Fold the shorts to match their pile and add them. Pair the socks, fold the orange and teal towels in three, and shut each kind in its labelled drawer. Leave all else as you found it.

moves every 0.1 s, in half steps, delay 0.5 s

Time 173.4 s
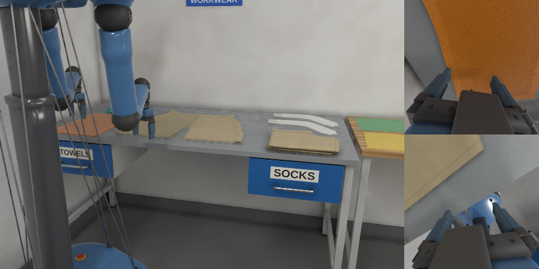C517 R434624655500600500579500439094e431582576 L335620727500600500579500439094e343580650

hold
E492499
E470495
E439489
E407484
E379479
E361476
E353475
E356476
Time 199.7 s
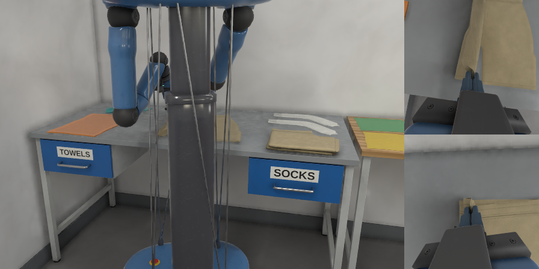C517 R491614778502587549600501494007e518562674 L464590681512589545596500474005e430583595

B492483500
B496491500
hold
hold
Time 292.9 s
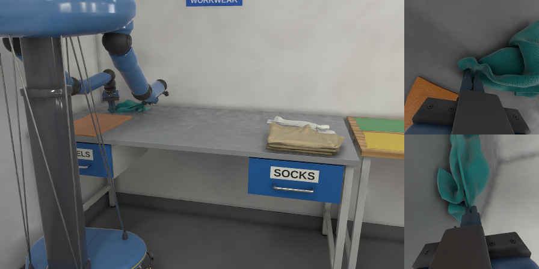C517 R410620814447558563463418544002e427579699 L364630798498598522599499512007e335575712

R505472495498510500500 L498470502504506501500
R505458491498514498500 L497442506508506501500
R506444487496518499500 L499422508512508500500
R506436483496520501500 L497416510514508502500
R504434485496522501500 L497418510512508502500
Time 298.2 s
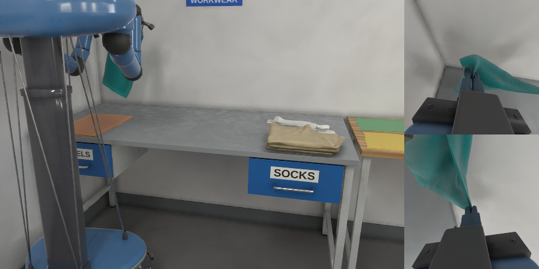C517 R413520796500560580516421559002e414557716 L364522810521563575596500474006e337552726

hold
hold
hold
hold
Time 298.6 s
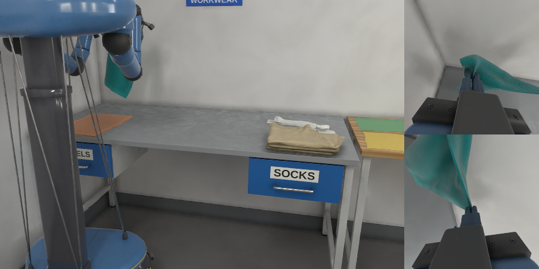C517 R413520796500560580516421559002e414557716 L364522810521563575596500474006e337552726

hold
hold
hold
hold
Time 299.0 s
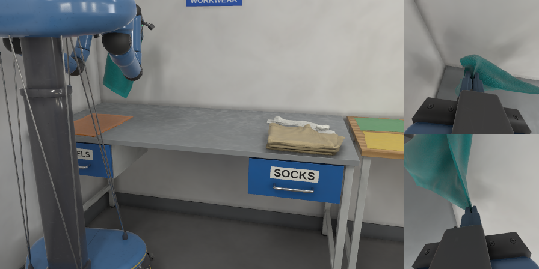C517 R413520796500560580516421559002e414557716 L364522810521563575596500474006e337552726

hold
hold
hold
hold
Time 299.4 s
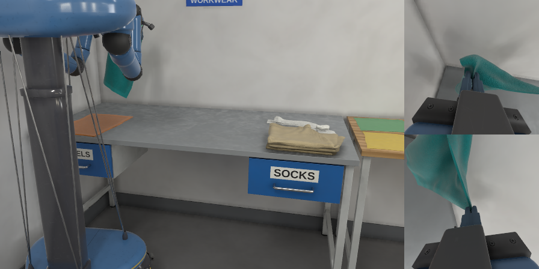C517 R413520796500560580516421559002e414557716 L364522810521563575596500474006e337552726

hold
hold
hold
hold
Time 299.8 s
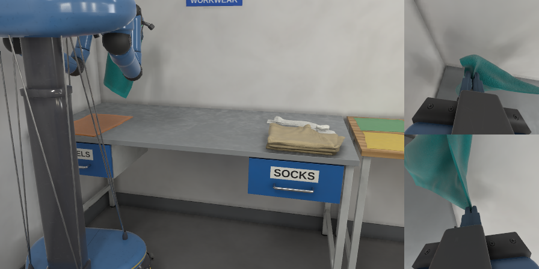C517 R413520796500560580516421559002e414557716 L364522810521563575596500474006e337552726

hold
hold
hold
hold
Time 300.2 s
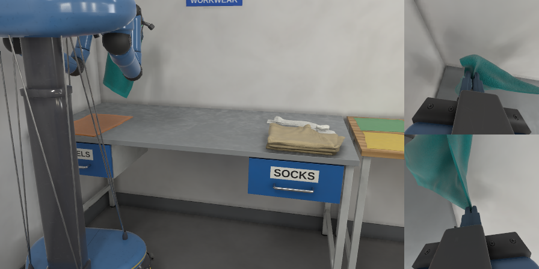C517 R413520796500560580516421559002e414557716 L364522810521563575596500474006e337552726

hold
hold
hold
hold
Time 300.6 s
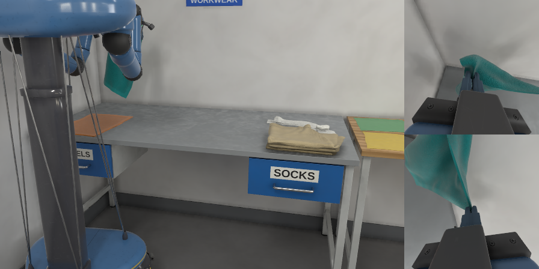C517 R413520796500560580516421559002e414557716 L364522810521563575596500474006e337552726

hold
hold
B498497499
B493490496
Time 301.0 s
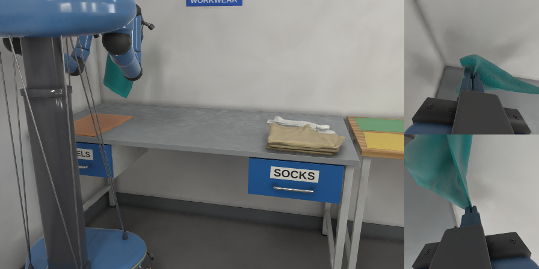C517 R413520796500560580516421559002e414557716 L364522810521563575596500474006e337552726

L504496498 B486482491
L509494493 B480474487
B476467485
B473462483
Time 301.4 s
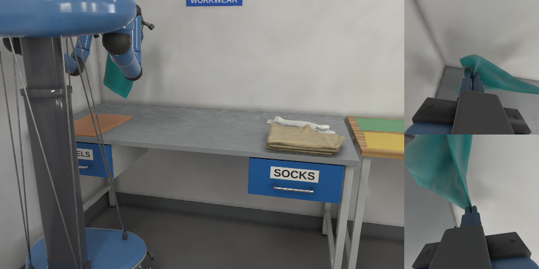C517 R413520796500560580516421559002e414557716 L364522810521563575596500474006e337552726

B470459481
B470459481
B471461482
B474465483
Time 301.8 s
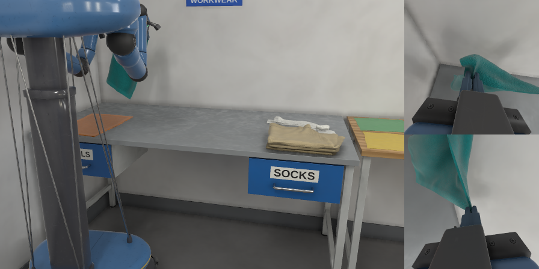C517 R426520787503560580518421559002e422557708 L377522803523563574596499471006e346552721

B477470485
B482476489
B488483492
B494491496
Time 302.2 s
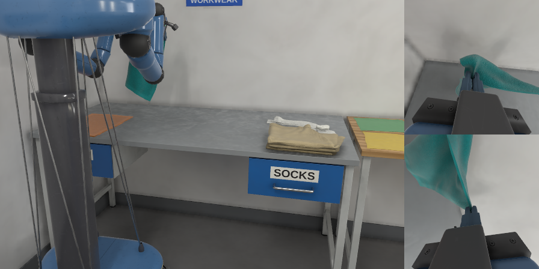C517 R452520767507560580521421558002e443557689 L405521785527563573594500465006e368552706

hold
hold
hold
hold
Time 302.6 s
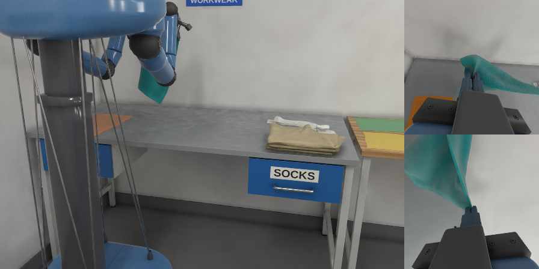C517 R470520751510560579524421557002e459557673 L423521771530563572592500462006e384552693

hold
hold
hold
hold
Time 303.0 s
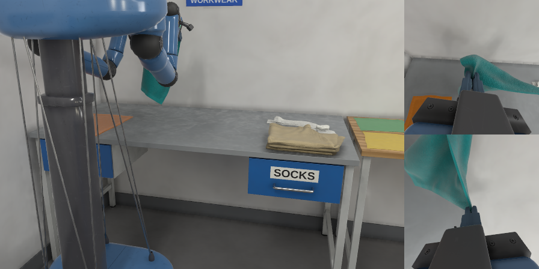C517 R471520751510560579524421557002e461557671 L424522771530563572592500461006e386552691

hold
hold
hold
hold
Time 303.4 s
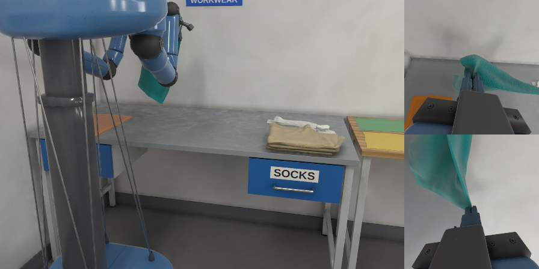C517 R471520750510560579524421557002e461557671 L425521771530563572592500461006e386552691

hold
hold
L506514492500506500500
L516532483500510500500
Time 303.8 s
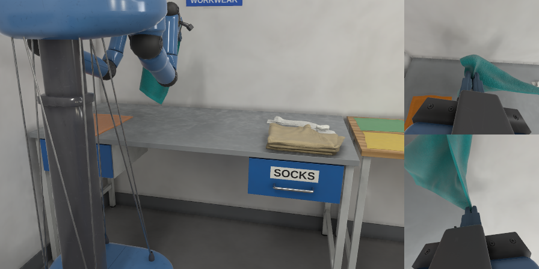C517 R471520751510560579524421557002e461557671 L424522771531563572592500461006e386552691

L524550475498514501500
L529560469498518501500
L532564467498518501500
L531564467499518502500
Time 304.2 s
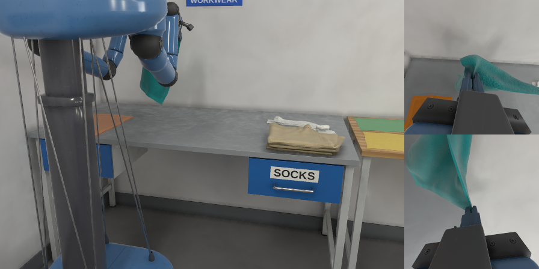C517 R471520750510560579524421557002e461557671 L424521771531563572592500461006e386552691

L524550473501516502500
L516532481500510500504
L508518490498508501500
L500508494500508500524
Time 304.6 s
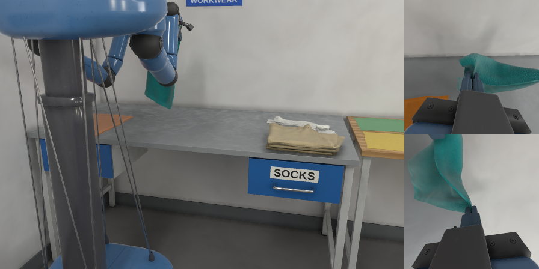C517 R471520750510560579524421557002e461557671 L430534765538564567587500451006e386561687

L499504496500508500500
L499504496500510500519
L498502494500510500500
L497500497500506500500
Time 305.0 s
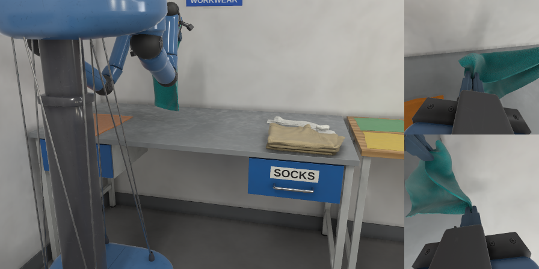C517 R471520750510560579524421557002e461557671 L435543760544564563582500443006e385569681

L499500498
L499502498500502500500
L493504496502508499500
L482506496506514500506
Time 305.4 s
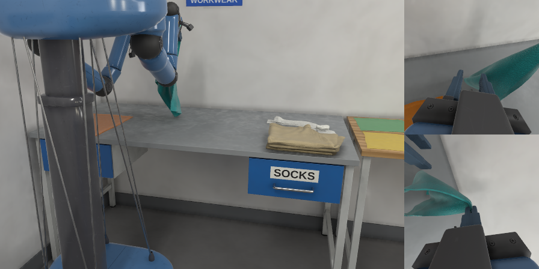C517 R471520751510560579524421557002e461557671 L435545759548564560578500437039e383570681

L472512495509522504500
L466514490511530503509
L464516489511532503500
L464516491514532505503
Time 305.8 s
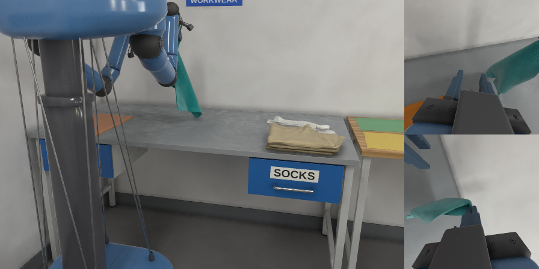C517 R471520750511560579524421557002e461557671 L435545759549564559576500435039e382571682

L464516491514532505500
L464514491511532503504
L466516488511530503500
L464516489511530503503
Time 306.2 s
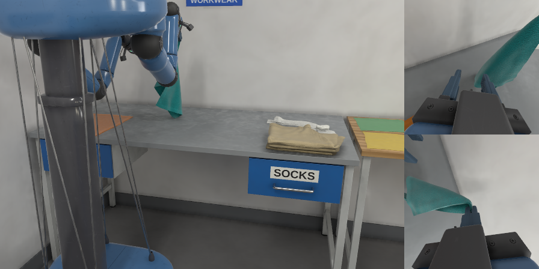C517 R471520750510560579524421557002e461557671 L429548757558562554565506424048e375575681

L464516489511532503500
L466516488512530505500
L473514491509524504500
L482508494507516502500
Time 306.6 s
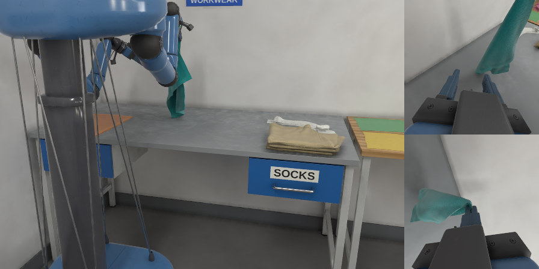C517 R471520750510560579524421557002e461557671 L420552755569558543541517410055e366578681

L491504496502508501500
hold
L500498500
L500498500500500500500
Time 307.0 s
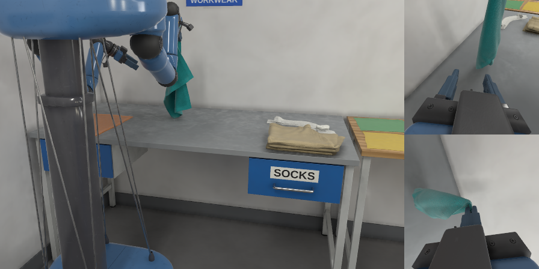C517 R471520751510560579524421557002e461557671 L413555753576557531519526405058e359580681

hold
hold
hold
hold
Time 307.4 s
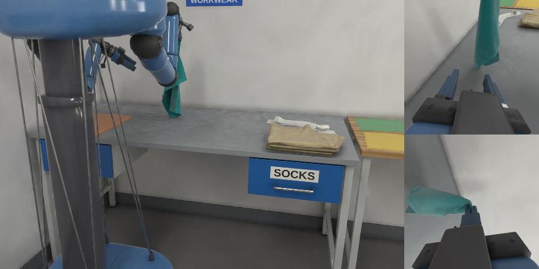C517 R471520750510560579524421557002e461557671 L411556752577557528514528405058e357580681

hold
hold
hold
hold
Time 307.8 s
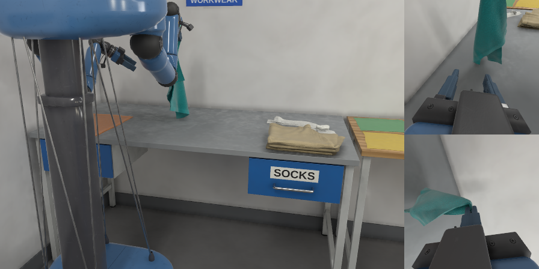C517 R471520751511560579524421557002e461557671 L411556752577557528514528405058e357580681

hold
hold
hold
hold
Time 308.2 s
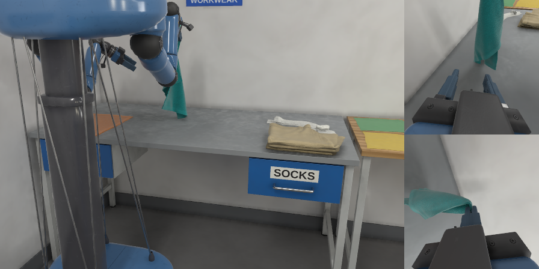C517 R471520750510560579524421557002e461557671 L411556752577557528514528405058e357580681

hold
hold
hold
hold
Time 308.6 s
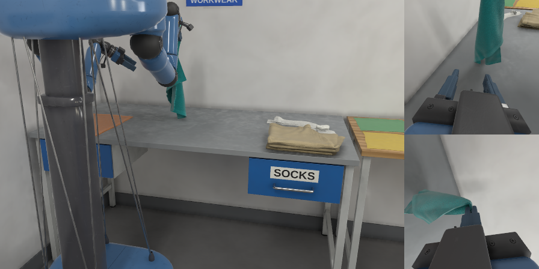C517 R471520750510560579524421557002e461557671 L411556752577557528514528405058e357580681

hold
hold
hold
hold
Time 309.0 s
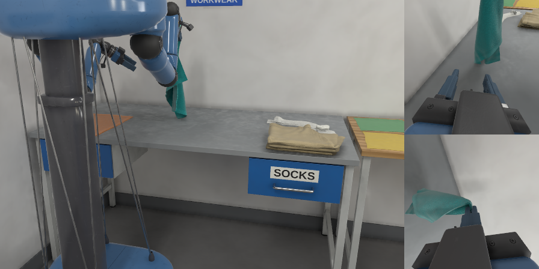C517 R471520750511560579524421557002e461557671 L411556752577557528514528405058e357580681

hold
hold
hold
hold
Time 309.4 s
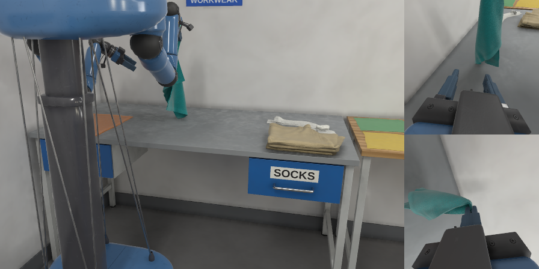C517 R471520750510560579524421557002e461557671 L411556752577557528514528405058e357580681

hold
hold
hold
hold
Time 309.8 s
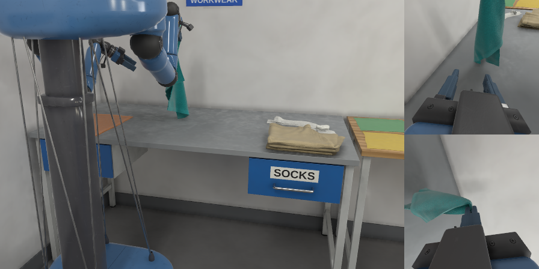C517 R471520750510560579524421557002e461557671 L411556752577557528514528405058e357580681

hold
hold
hold
hold
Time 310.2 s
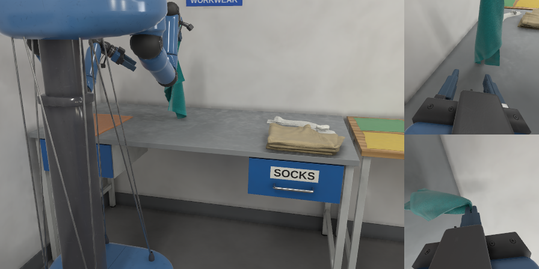C517 R471520750510560579524421557002e461557671 L411556752577557528514528405058e357580681

hold
hold
hold
hold
